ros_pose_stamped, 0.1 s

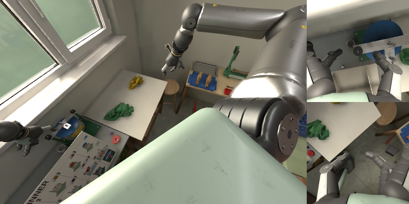R 500 -404 392, 25 0 -97, -1 -100 0, 37, tips 0 -28 145, 23 102 129, 0 26 146, -23 102 129. L 586 403 227, 27 12 -96, 32 -95 -3, 78, tips 0 49 145, 23 -102 129, 0 -47 147, -23 -100 131. Base. Camera 115 -38 832, 46 -30 -84, -54 -84 0
right_pose: {position: {x: 0.5002, y: -0.4038, z: 0.3918}, orientation: {x: 0.992, y: -0.006, z: 0.128, w: 0.002}}
right_gripper: {position: 0.0370}
right_thumb: {thumb_x: 0.0000, thumb_y: -0.0283, thumb_z: 0.1449}
right_index: {index_x: 0.0230, index_y: 0.1024, index_z: 0.1289}
right_middle: {middle_x: 0.0000, middle_y: 0.0265, middle_z: 0.1464}
right_ring: {ring_x: -0.0230, ring_y: 0.1025, ring_z: 0.1293}
left_pose: {position: {x: 0.5858, y: 0.4028, z: 0.2272}, orientation: {x: -0.976, y: -0.160, z: -0.144, w: 0.039}}
left_gripper: {position: 0.0782}
left_thumb: {thumb_x: 0.0000, thumb_y: 0.0487, thumb_z: 0.1451}
left_index: {index_x: 0.0230, index_y: -0.1023, index_z: 0.1291}
left_middle: {middle_x: 0.0000, middle_y: -0.0473, middle_z: 0.1465}
left_ring: {ring_x: -0.0230, ring_y: -0.1002, ring_z: 0.1313}
base: {forward: 0.0000, left: 0.0000, turn_left: 0.000}

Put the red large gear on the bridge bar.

right_pose: {position: {x: 0.4998, y: -0.4039, z: 0.3920}, orientation: {x: 0.992, y: -0.006, z: 0.128, w: 0.001}}
right_thumb: {thumb_x: 0.0000, thumb_y: -0.0282, thumb_z: 0.1450}
right_index: {index_x: 0.0230, index_y: 0.1025, index_z: 0.1288}
right_middle: {middle_x: 0.0000, middle_y: 0.0269, middle_z: 0.1461}
right_ring: {ring_x: -0.0230, ring_y: 0.1019, ring_z: 0.1296}
left_pose: {position: {x: 0.5724, y: 0.3807, z: 0.2598}, orientation: {x: -0.976, y: -0.160, z: -0.144, w: 0.039}}
left_gripper: {position: 0.0790}
left_thumb: {thumb_x: 0.0000, thumb_y: 0.0494, thumb_z: 0.1450}
left_index: {index_x: 0.0230, index_y: -0.1018, index_z: 0.1296}
left_middle: {middle_x: 0.0000, middle_y: -0.0476, middle_z: 0.1465}
left_ring: {ring_x: -0.0230, ring_y: -0.1034, ring_z: 0.1282}
base: {forward: -0.0001, left: 0.0000, turn_left: 0.000}
